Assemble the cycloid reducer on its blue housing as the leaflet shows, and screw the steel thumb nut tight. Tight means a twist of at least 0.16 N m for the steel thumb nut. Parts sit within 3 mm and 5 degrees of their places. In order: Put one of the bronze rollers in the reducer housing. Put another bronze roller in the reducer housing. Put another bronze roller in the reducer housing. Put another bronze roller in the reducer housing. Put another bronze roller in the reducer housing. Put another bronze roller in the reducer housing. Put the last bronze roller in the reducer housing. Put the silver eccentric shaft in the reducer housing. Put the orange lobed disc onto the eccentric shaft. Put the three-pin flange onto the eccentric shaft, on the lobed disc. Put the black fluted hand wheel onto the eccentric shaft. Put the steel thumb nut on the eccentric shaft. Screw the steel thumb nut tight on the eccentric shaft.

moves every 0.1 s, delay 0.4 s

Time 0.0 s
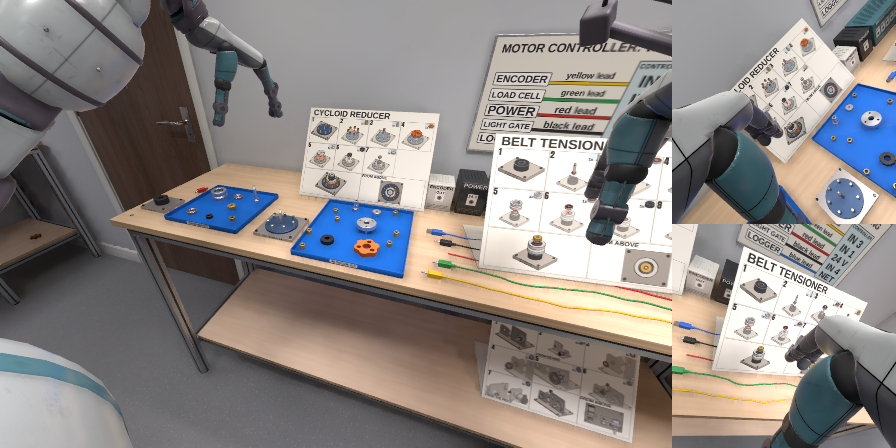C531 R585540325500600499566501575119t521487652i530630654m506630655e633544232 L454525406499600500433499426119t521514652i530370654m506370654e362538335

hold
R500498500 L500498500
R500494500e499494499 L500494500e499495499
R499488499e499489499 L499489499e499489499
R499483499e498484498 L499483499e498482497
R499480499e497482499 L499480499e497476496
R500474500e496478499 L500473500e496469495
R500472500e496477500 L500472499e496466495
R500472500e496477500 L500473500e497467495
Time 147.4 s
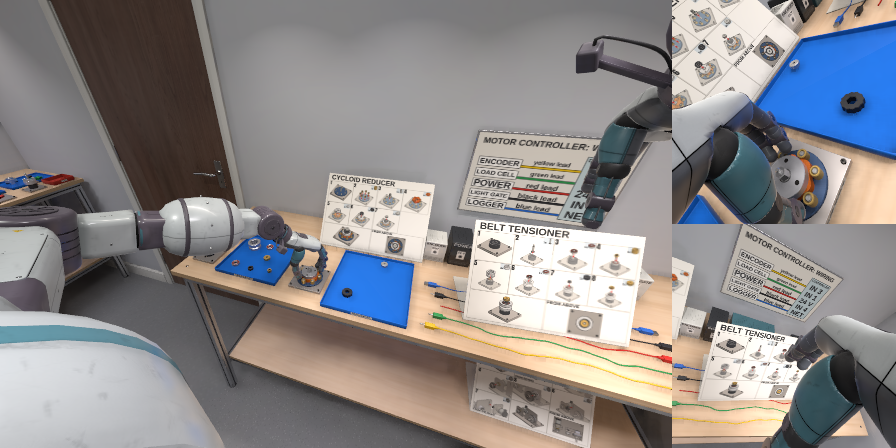C531 R600546342500600499566501575119t521487652i530630654m506630655e635558245 L478655424500600500416500446061t521483653i534402655m509402655e372565343

L520471487
L534480479
L546493472
L550499471
L547506473500499500500
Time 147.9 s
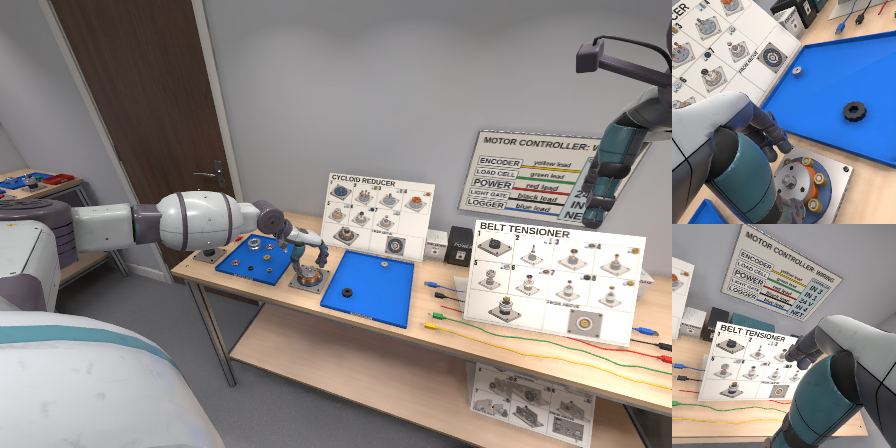C531 R600546342500600499566501575119t521487652i530630654m506630655e635557245 L479648423500600500416500446059t521482653i534402655m509403655e371561343

L542514475
L532522480501500499500
L519527488
L507525495
L502519498
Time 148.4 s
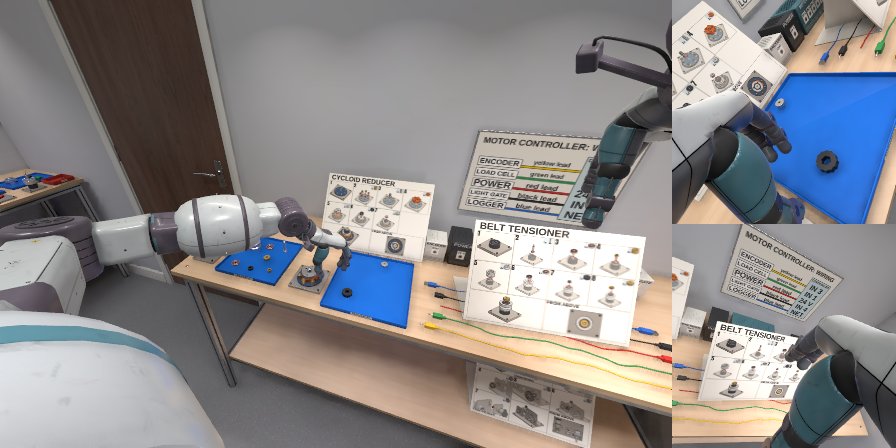C531 R600546342500600499566501575119t521487652i530630654m506630655e635557245 L500644411500600500416500445059t521482653i534402655m509403655e377574345

L500510500
hold
hold
L500500500
hold
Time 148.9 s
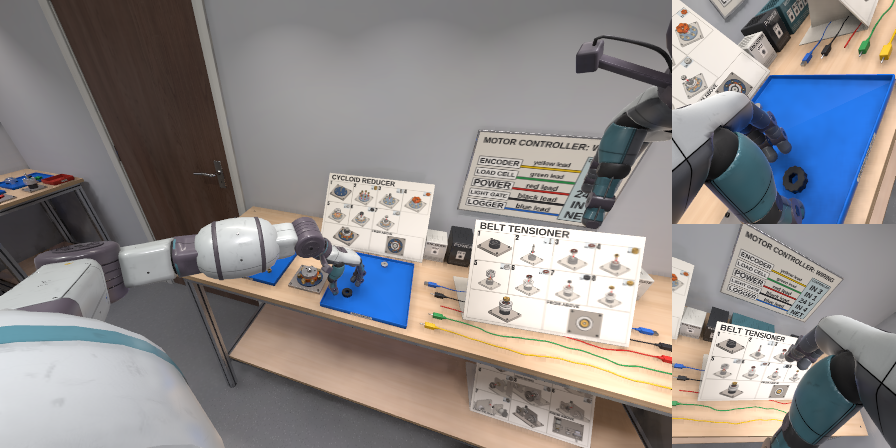C531 R600546342500600499566501575119t521487652i530630654m506630655e635558245 L509655405500600501416501445059t521482653i534402655m509403655e382586345

Lt500498500i500502500m500502500
L501502501t500495500i500505500m500505500
L503503502i500505500m500505500
L503504502499499501500t500496500i500506500m500505500
L502504502t500496500
L501505501500500500500t500498500
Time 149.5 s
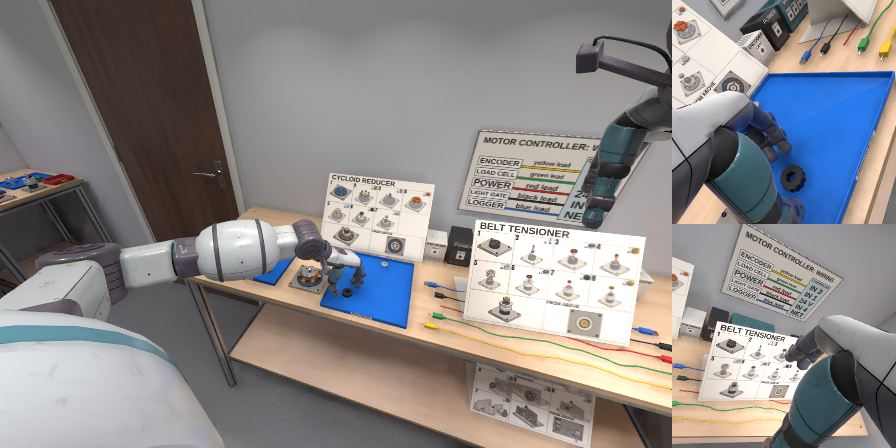C531 R600546342500600499566501575119t521487652i530630654m506630655e635558245 L509656405501600501416501445057t521481653i534403655m509404655e383586345

L500506500t500501500
L499505499t500501500
L500505500t500499500
L500505500
L500505500
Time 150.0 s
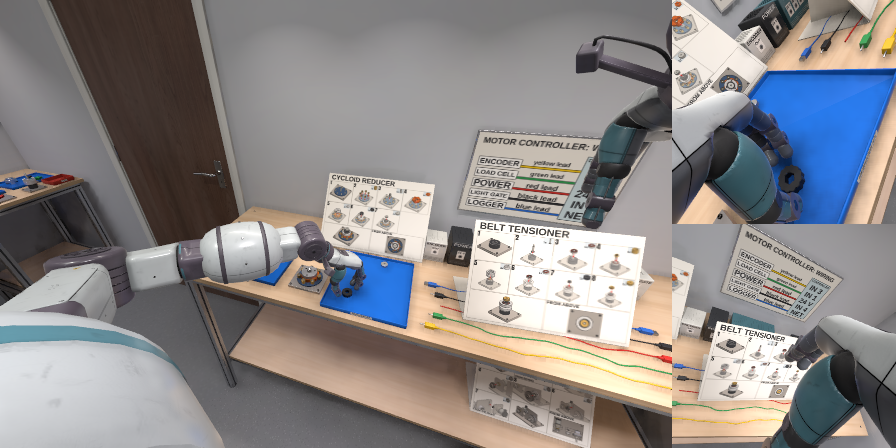C531 R600546342500600499566501575119t521487652i530630654m506630655e635558245 L510658406500600500417500445045t521475653i534410655m509410655e384589345

L500503500
L500500500
hold
Lt500499500
hold
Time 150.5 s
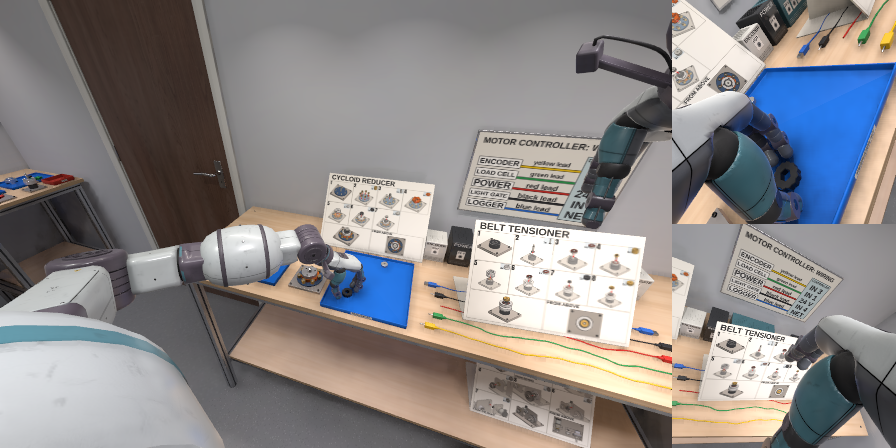C531 R600546342500600499566501575119t521487652i530630654m506630655e635558245 L510660406500600500417500445045t521475653i534410655m509410655e384590345

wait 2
Li500502500m500501500
Lt500496500i500505500m500504500
Lt500495500i500506500m500505500
Li500506500m500505500
Lt500495500i500506500m500505500
Lt500496500i500506500m500505500
Lt500495500i500506500m500505500
Lt500500499i500501500m500505500
L500502500m500502500
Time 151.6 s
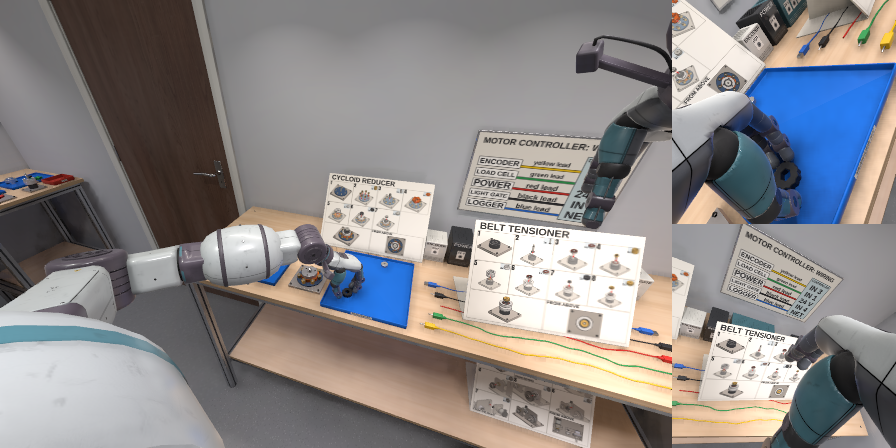C531 R600546342500600499566501575119t521487652i530630654m506630655e635558245 L510660405500600500417500445036t522471653i534416655m509414655e384590345

L500503500t500495499i500504499m500501499
L500503500t501490499i499506499m500501499
L500504500t501489499m500502499
Lm500503499
Lt501489498i499506498m500504499
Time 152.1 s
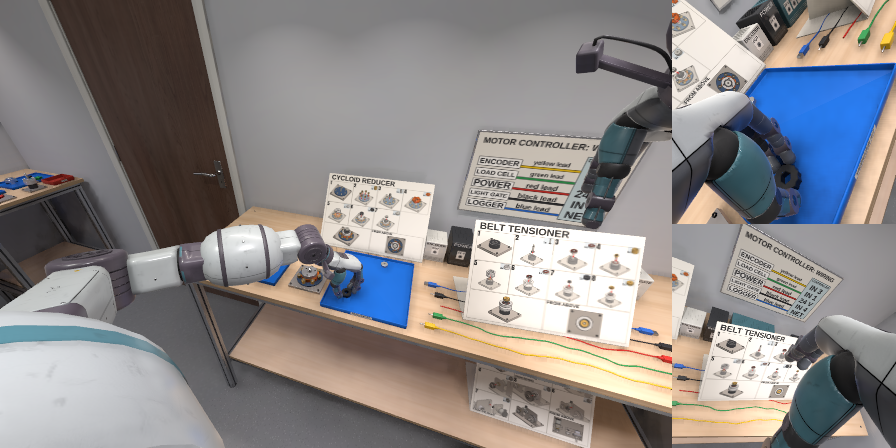C531 R600546342500600499566501575119t521487652i530630654m506630655e635558245 L510660406500600500417500445030t521470653i534420655m509420655e384590345

hold
hold
hold
hold
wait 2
L500496501500500500500
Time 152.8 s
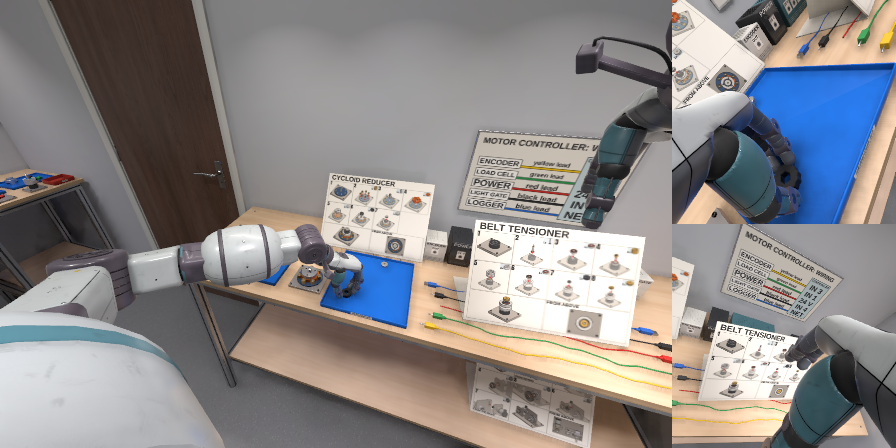C531 R600546342500600499566501575119t521487652i530630654m506630655e635558245 L510660406500600500417500445028t521469653i534422655m509421654e385590345

L500490501
L499479502500501500500
L495472502500502500500
L483466509501504499500
L471468515500505499500
L458477523500505500500
L453488526500505500500
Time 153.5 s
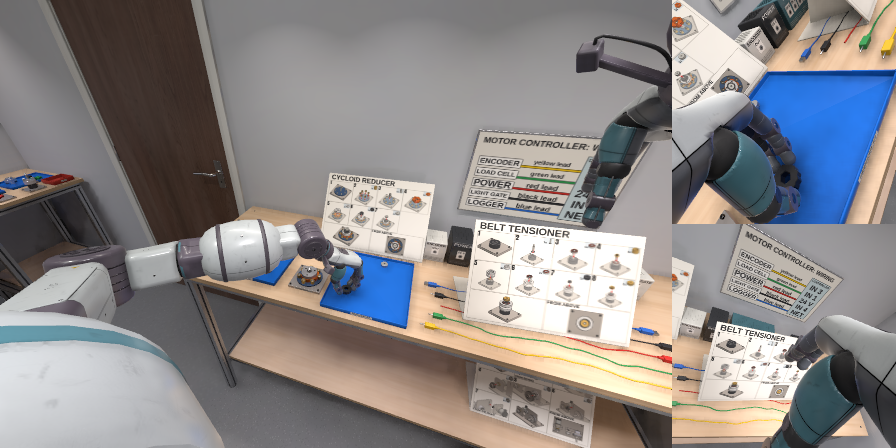C531 R600546342500600499566501575119t521487652i530630654m506630655e635557245 L509655406499600500416499445028t521469653i534422655m509420654e384588345

L451498528500505500500
L455501526499505499500
L463503521499504500500
L472505516500503500500
L484509509
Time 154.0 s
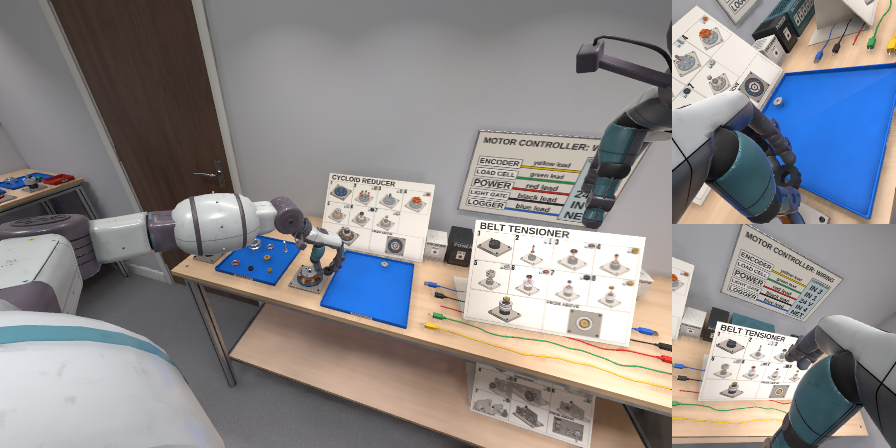C531 R600546342500600499566501575119t521487652i530630654m506630655e635558245 L492644415500600501412500453027t521469653i534422655m509420654e375570345

L494510504
L499507500
hold
hold
hold
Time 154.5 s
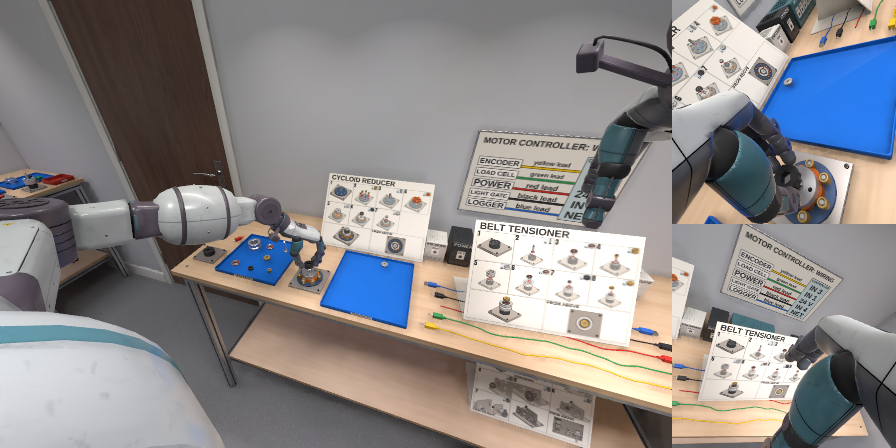C531 R600546342500600499566501575119t521487652i530630654m506630655e635558245 L478646424501600500409501458027t521469653i534422655m509420654e371561343

hold
L501501500
L503503500500498501500
L503504500500497501500
L502503500
L500502500500499500500
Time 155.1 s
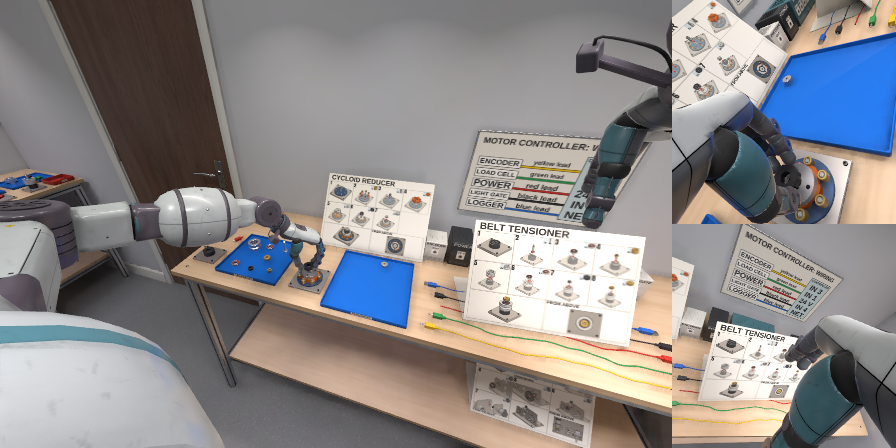C531 R600546342500600499566501575119t521487652i530630654m506630655e635558245 L478647424500600500409500457027t521469653i534422655m509420654e371562343

L499503500
L499504500
L500505500
L500504500
L500504500
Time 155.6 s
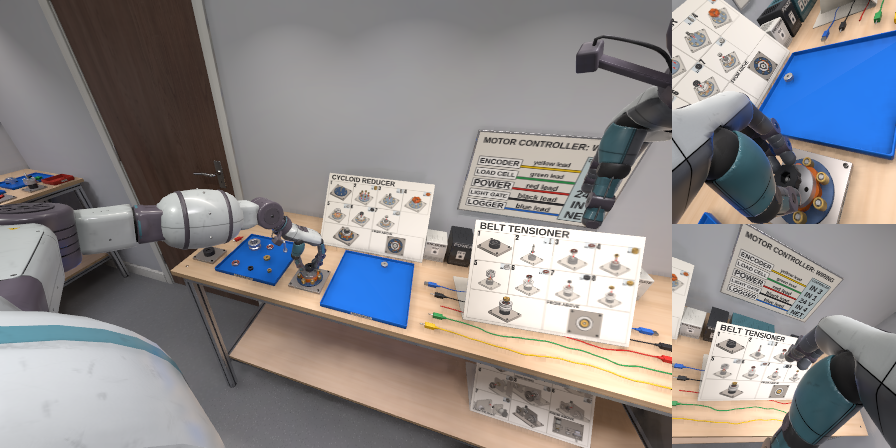C531 R600546342500600499566501575119t521487652i530630654m506630655e635558245 L478648424500600500411500455027t521469653i534422655m509420654e372564343

L500504500
L500504500
L500503500
hold
Lt502490498
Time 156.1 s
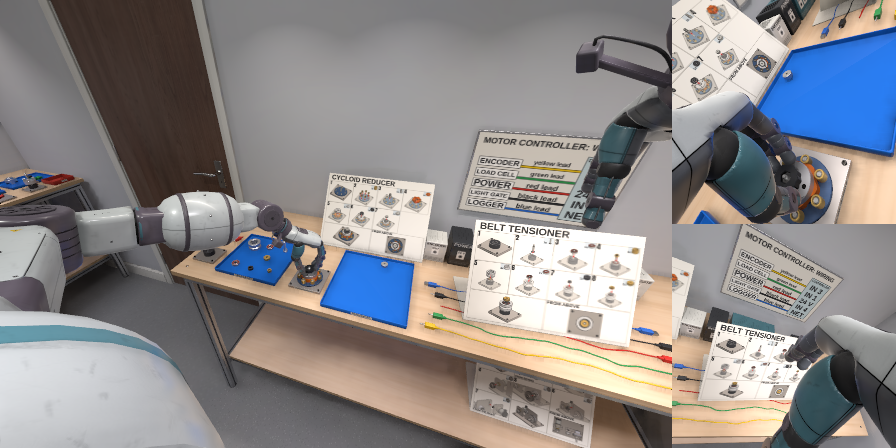C531 R600546342500600499566501575119t521487652i530630654m506630655e635558245 L478651424500600500411500455027t521469653i534422655m509420654e372565343

L500500500
hold
hold
hold
hold
hold
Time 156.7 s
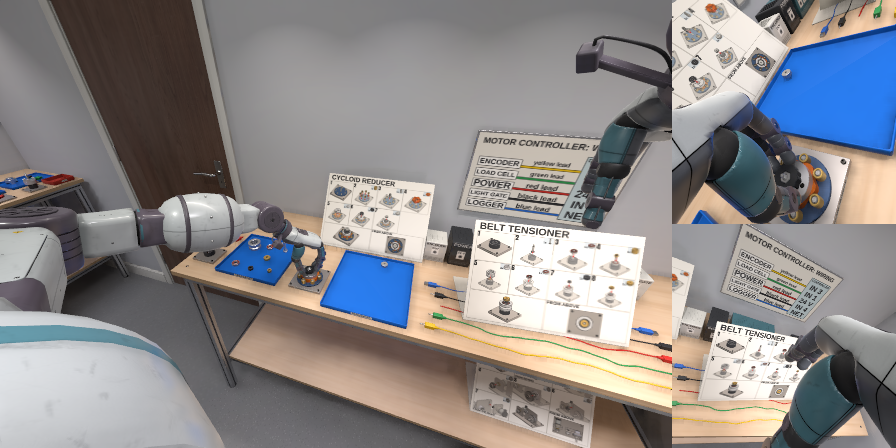C531 R600546342500600499566501575119t521487652i530630654m506630655e635558245 L478651424500600500411500455027t521469653i534422655m509420654e372565343

Lt501494499i500503499m500502499
Lt500499500i500501500m500501500
Lt500501500i500499500m500499500
hold
Lt500501500i500499500m500499500
Lt500501500i500499500m500498500
Lt500505500i500495500m500495500
Lt500504500i500493500m500494500
Lt500502500m500496500
Lt500498500i500497500
L500497500t500497500
L500492500
